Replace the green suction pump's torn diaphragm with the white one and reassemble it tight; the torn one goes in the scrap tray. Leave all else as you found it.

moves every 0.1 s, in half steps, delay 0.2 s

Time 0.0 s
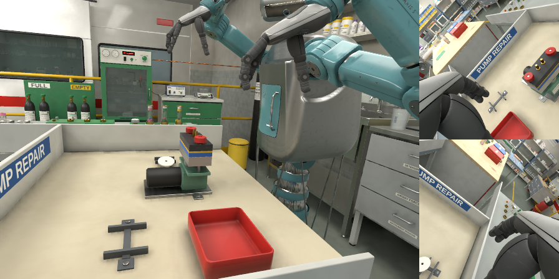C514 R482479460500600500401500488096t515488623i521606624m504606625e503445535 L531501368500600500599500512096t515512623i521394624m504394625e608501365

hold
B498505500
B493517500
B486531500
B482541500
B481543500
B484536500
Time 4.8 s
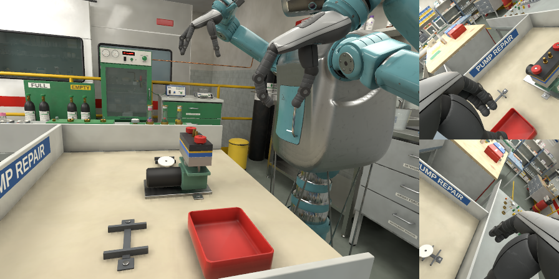C514 R491479467500600500401500488096t515488623i521606624m504606625e515444543 L531507357498599512600501508035t515478624i524428625m506427625e610506341

L458510543507506501500e457506499
L459508544506506500500e456504498
L460508547504506501500e455502499
L460506547504506501500e455498499
L462504547501506501500e456494501
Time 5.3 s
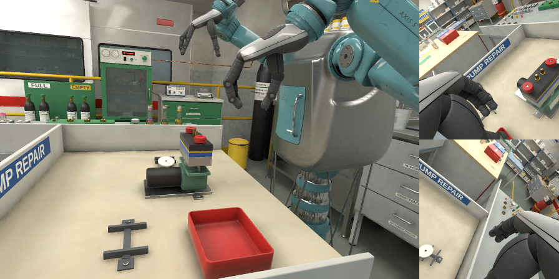C514 R491479467500600500401500488096t515488623i521606624m504606625e515444543 L519509368498598519600502503035t515478624i524428625m506427625e599507340

L465504547500506500500e456490501
L468506547500506500500
L471506544497504500500e459482500
L472504539496504499500e463478499
L475504537496504499500e466476499
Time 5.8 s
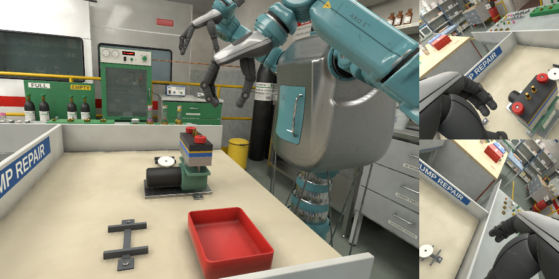C514 R491479467500600500401500488096t515488623i521606624m504606625e515444543 L509511380499598520600502498035t515478624i524428625m506427625e587504340

L476506532494502500500e472474498
L480508528494500500500e477474498
L483506522494500500500e479472500
L485506519494500500500e482472499
L485508513492498500500e486470498
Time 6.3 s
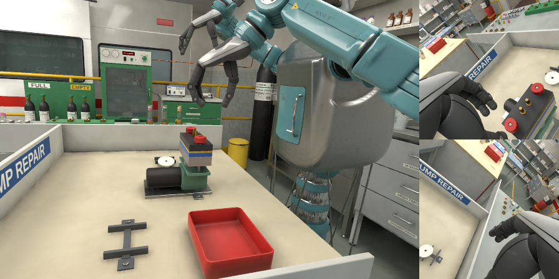C514 R491479467500600500401500488096t515488623i521606624m504606625e515444543 L502512390500599514600500495035t515478624i524428625m506427625e577496340

L488508510492498500500e489470498
L490506505493498499500e491472498
L490506502494496500500e493476499
L492506500494496500500e492478500
L496506499494496500500e494478500
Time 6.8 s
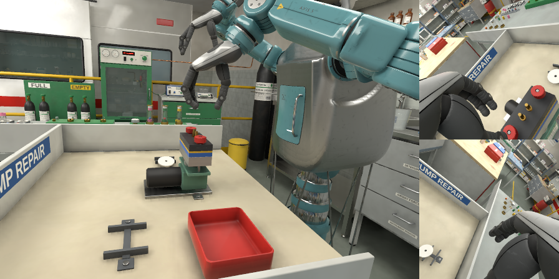C514 R491479467500600500401500488096t515488623i521606624m504606625e515444543 L499514392501600507600500497035t515478624i524428625m506427625e573489340

L496506496494496500500e497480500
L496504496494496500500
L496504496e496488502
L496504496497498500500e501482499
L498502496497498500500
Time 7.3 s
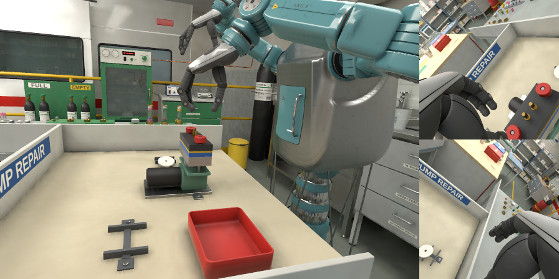C514 R491479467500600500401500488096t515488623i521606624m504606625e515444543 L497515391500600502600500500035t515478624i524428625m506427625e572485340

L500500497497498500500
hold
hold
hold
hold
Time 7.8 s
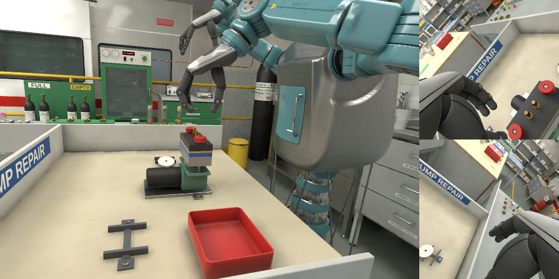C514 R491479467500600500401500488096t515488623i521606624m504606625e515444543 L497516391500600500600500502035t515478624i524428625m506427625e572483340

L500504500500506500500
L500508500500512500500
L500514500500520500500
L500518500499528501500
L500522500501532501500
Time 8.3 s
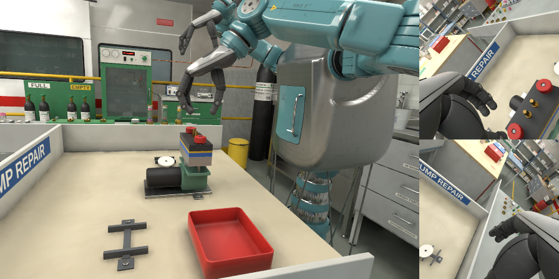C514 R491479467500600500401500488096t515488623i521606624m504606625e515444543 L497517391500600500600500496035t515478624i524428625m506427625e573483339

L501524499501534501500
L500524500500536500500
L500526500500534500500
L500534500500530500500
L500542500500524500500
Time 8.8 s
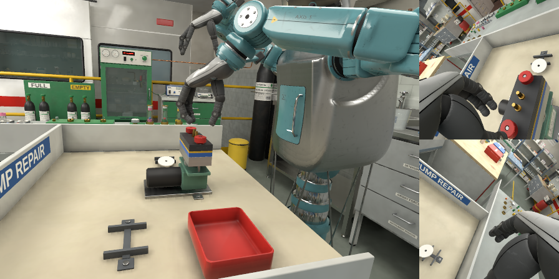C514 R491479467500600500401500488096t515488623i521606624m504606625e515444543 L497523391500600500594500466035t515478624i524428625m506427625e577484338

L500540500
L500536500500504500500
L500522500
hold
hold
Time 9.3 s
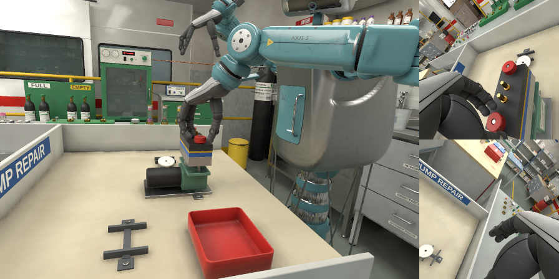C514 R491479467500600500401500488096t515488623i521606624m504606625e515444543 L497533391500600500588500453035t515478624i524428625m506427625e578487338

hold
Lt500496500i500504500m500504500
hold
Li500504500m500504500
Lt500497500i500504500m500504500
Lt500497500i500504500m500504500
Lt500497500i500504500m500504500
Lt500502500i500505500m500504500
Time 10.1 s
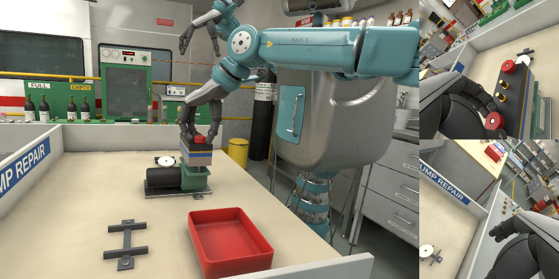C514 R491479467500600500401500488096t515488623i521606624m504606625e515444543 L497533391500600500588500453027t515474624i524433625m506432625e578487338

Li500505500m500504500
Lt500495499i500502499m500501499
Lt501482495i499507497m500506497
Lt503471490i498512495m500511494
Lt503469488i498515495m499514494
Lt502471489
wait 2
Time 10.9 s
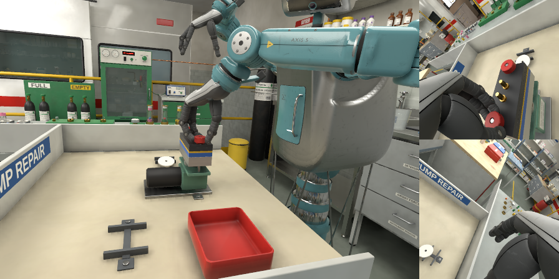C514 R491479467500600500401500488096t515488623i521606624m504606625e515444543 L497533391500600500588500453018t516471624i524438625m506437624e578487338

Lt502471489
L500500500500480500500
L500500500500444500500
L501500499500416500500t501477492i497510496m500510496e478498507
L500500497500402500500t504480494i497509497
L498500496500394500500t508477492i497509496m500515494
L500498494500390500500t512474491i497511496m500517493
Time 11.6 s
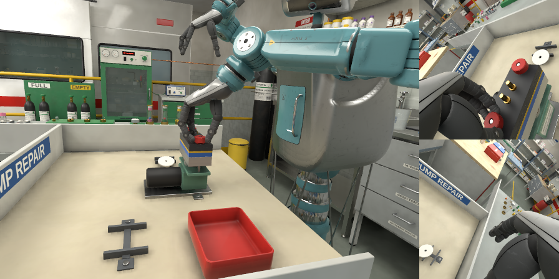C514 R491479468500600500401500488096t515488623i521606624m504606625e515444543 L497533391500600500599500486017t510470623i524440625m506435625e576487339

L501498493500388500500t515473490m500518492
L503498494499390499500t516473490i497511496m499518492e406506558
L503498497499404499500t511472489i497513495e420480552
L503498500497444500500t505471488i497515494m499515493
hold
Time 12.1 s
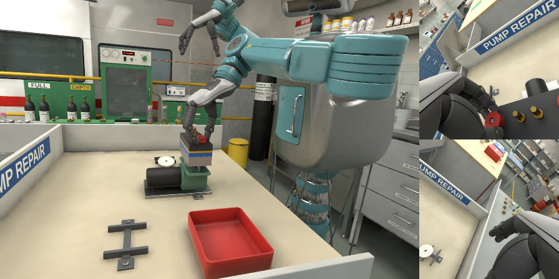C514 R491479467500600500401500488096t515488623i521606624m504606625e515444543 L497533391500600501567500574018t516470624i524438625m507437625e555491348

Lt500476491i498514495m500511495
Lt499481494i498512496m500509496
Lt499487496i499508497m500506497
L500500500t500497499i499502499m500502499
Lt501500500i499499500m500499500
Lt500501500i499499500
Lt500501500i500498500m500498500
Lt500502500i500498500m500498500
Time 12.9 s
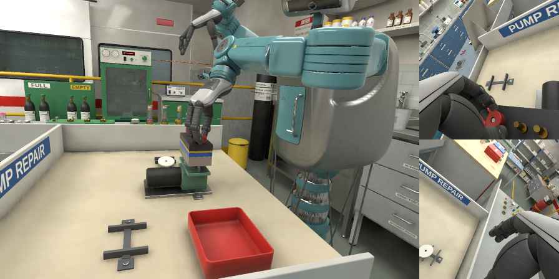C514 R491479467500600500401500488096t515488623i521606624m504606625e515444543 L497533390500600500547501588021t519472624i524436625m506436625e549489352

Lt499506500i500493500m500493500
Lt498507500m500493500
Lt497504500
hold
L500500500500512500500e508484491
L500500500501552499500t499500500e540468466
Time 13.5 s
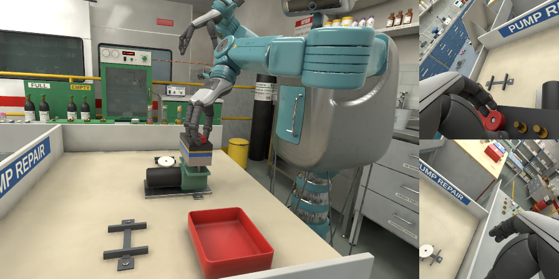C514 R491479467500600500401500488096t515488623i521606624m504606625e515444543 L497533390500600500547501588035t517479624i524428625m506428625e549489352

L500498500501590499500
L501500499500608500500
L493498502501598501500
L472496513501556501500
L455496516
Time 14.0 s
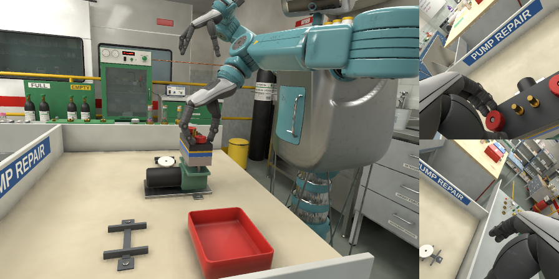C514 R491479467500600500401500488096t515488623i521606624m504606625e515444543 L497533390501600500590500543036t515479624i524428625m506428625e562485344

L452498508500504500500
L460498490
L472498472t499494500
L488500459t497493500
L509502457499498501500
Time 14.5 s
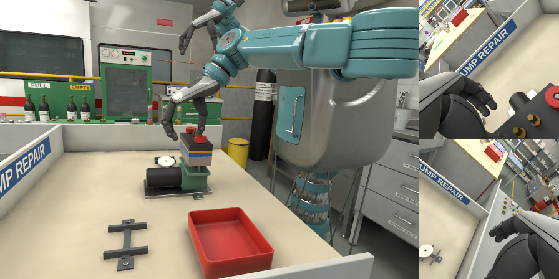C514 R491479468500600500401500488096t515488623i521606624m504606625e515444543 L487532392500600500596500527040t519483625i524428625m506428625e561485344

L527502465t492499499
L537502483t493503500
L538502505t494506500
L528502526t498507501
L512500538t500507501
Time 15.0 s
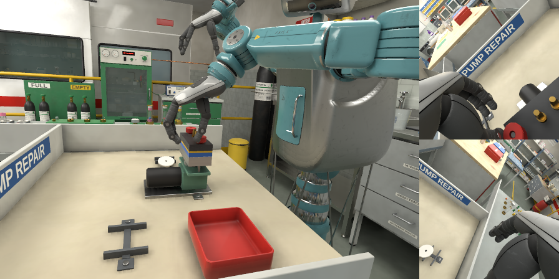C514 R491479467500600500401500488096t515488623i521606624m504606625e515444543 L492532385500600500596500528030t513473624i524428625m506428625e568485341

L492500541t504507501
L475500534t508504501
L462500514t510498501e468496514
L461498492t509493500
L472498472t505490500
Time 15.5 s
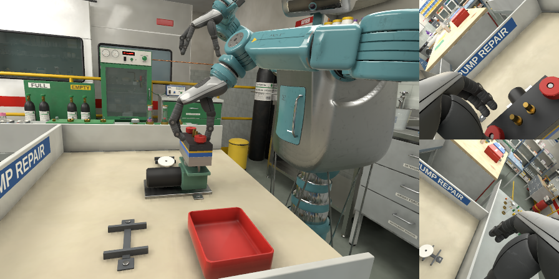C514 R491479467500600500401500488096t515488623i521606624m504606625e515444543 L491532393500600500596500527045t511488625i524428625m506428625e564486343

L487498461t501488499
L507500457t496490499
L524502462t493494499
L536502481t491500500
L538502505t492505501
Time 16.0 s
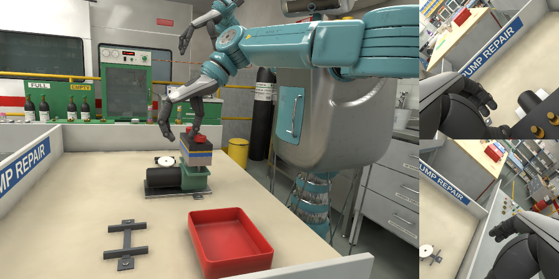C514 R491479468500600500401500488096t515488623i521606624m504606625e515445543 L487532386499600500596501528029t523472623i524428625m506428625e564485342

L529502527t494509502
L514502538t498513502
L493502543t503514502
L476502538t509511502
L463500520t514503502
